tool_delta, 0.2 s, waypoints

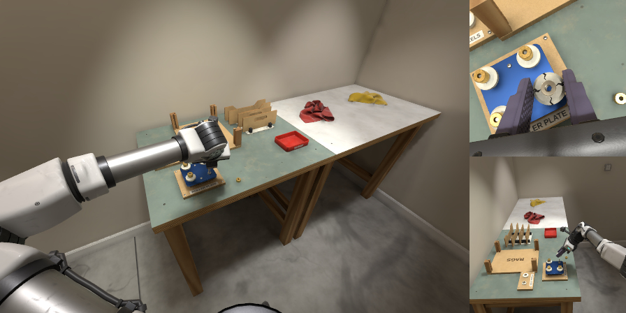R -83 407 488, -12 78 62, 98 0 19, 32. Base. Camera 511, 0 63 78, 100 0 0

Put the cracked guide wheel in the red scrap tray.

R515536507496500505494 B500500500
